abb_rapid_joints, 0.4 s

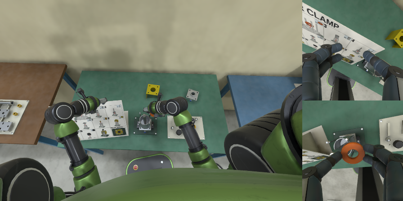R joints -13 -21 128 36 -74 118, 384 -82 251, 22 7 -97, -29 -95 -13, 38, tips 0 -28 145, 12 27 147, -12 26 147. L joints 12 -14 136 45 -92 103, 441 202 342, 40 -2 -92, 29 -95 14, 39, tips 0 29 146, 12 -27 146, -12 -28 146. Torso joints 816. Base. Camera 92 -12 1001, 44 -8 -89, -19 -98 0
T_ROB_R: MoveAbsJ [-13.5,-20.6,127.8,35.8,-73.8,117.7], vmax, fine, tool0;
T_ROB_R: g_MoveTo 37.9;
T_ROB_R: Set_thumb [0.0,-28.1,145.2];
T_ROB_R: Set_index [11.5,27.5,146.5];
T_ROB_R: Set_middle [-11.5,26.4,146.5];
T_ROB_L: MoveAbsJ [11.8,-13.8,136.2,45.2,-91.5,102.5], vmax, fine, tool0;
T_ROB_L: g_MoveTo 39.3;
T_ROB_L: Set_thumb [0.0,28.8,145.7];
T_ROB_L: Set_index [11.5,-27.4,146.3];
T_ROB_L: Set_middle [-11.5,-27.8,146.5];
Set_torso [816.0];
Set_base [0.0,0.0,0.0];

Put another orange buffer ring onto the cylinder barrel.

T_ROB_R: MoveAbsJ [-23.9,-7.1,121.0,30.4,-87.9,132.6], vmax, fine, tool0;
T_ROB_R: g_MoveTo 23.3;
T_ROB_R: Set_thumb [0.0,-18.9,143.0];
T_ROB_R: Set_index [11.5,19.6,144.6];
T_ROB_R: Set_middle [-11.5,20.2,145.2];
T_ROB_L: MoveAbsJ [11.8,-13.9,136.3,45.3,-91.5,102.6], vmax, fine, tool0;
T_ROB_L: g_MoveTo 39.9;
T_ROB_L: Set_thumb [0.0,28.9,145.7];
T_ROB_L: Set_index [11.5,-27.3,146.2];
T_ROB_L: Set_middle [-11.5,-28.6,146.7];
